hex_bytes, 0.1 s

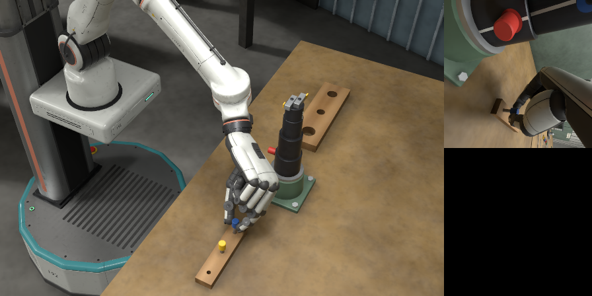R 33 985 772, -40 76 -51, 78 0 -62, 1, tips 22 51 176, 22 82 178, 9 63 92, -14 59 81, -31 59 73. Base. Camera 1043, 0 70 71, 100 0 0

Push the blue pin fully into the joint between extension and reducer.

800800800800800800FFF800800800800800800800800800800800800800800800800800800
